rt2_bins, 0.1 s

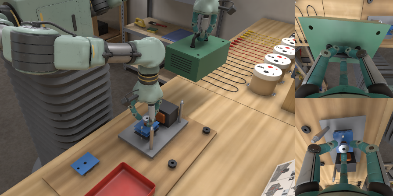R 502 6 108, 0 0 -100, -82 57 0, 35, tips 0 -26 147, 22 13 146, -22 13 146. L 501 316 295, 0 0 -100, 50 -86 0, 0, tips 0 4 146, 5 -5 146, -5 -4 147. Base. Camera 869 -458 632, -50 63 -60, 77 63 2

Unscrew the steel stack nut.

0 128 128 128 128 128 85 191 128 128 128 128 128 128 128 128 128 128 128 128 128 128 128 169 128 128 128 128 128 128 128 128 128 128 128 128
